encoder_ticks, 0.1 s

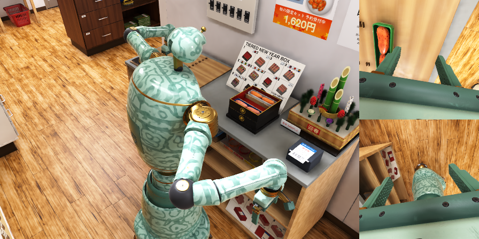R joints 105 135 -93 128 -130 114 -154, 164 -548 158, 1 0 -100, -94 -34 -1, 110. L joints 65 103 -72 87 125 -90 -61, 308 654 125, 0 0 -100, -95 -31 0, 69. Torso joints 292. Base. Camera -334 -995 1112, 29 71 -65, 91 -41 -4
3246,3579,994,3500,570,3348,291,110,2790,3220,1229,3039,3470,1027,1350,69,292,0,0,2048

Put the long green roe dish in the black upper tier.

3245,3577,997,3508,568,3352,298,110,2789,3213,1228,3027,3472,1027,1343,69,292,12,22,2049
